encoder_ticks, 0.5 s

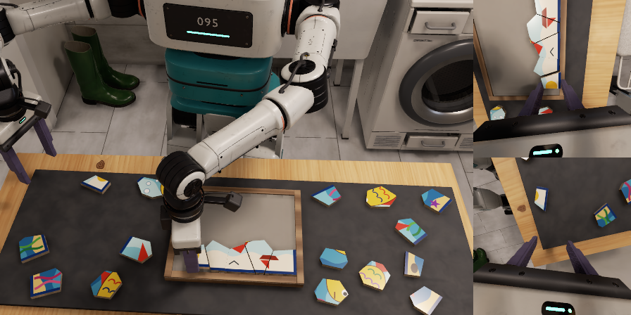R joints 84 59 -70 99 -90 105 -36, 461 -330 84, 0 0 -100, 97 -25 0, 77. L joints 99 3 -101 42 -76 89 143, 604 65 61, 0 0 -100, 97 26 0, 47. Torso joints 356. Base. Camera 1047 241 916, -63 -12 -76, -19 98 0
3008,2722,1247,3174,1019,3243,1633,77,3172,2077,894,2523,1186,3066,3680,47,356,0,0,2048

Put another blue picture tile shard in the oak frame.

3008,2722,1247,3175,1019,3243,1634,77,3163,2087,890,2545,1181,3052,3690,37,356,0,0,2048
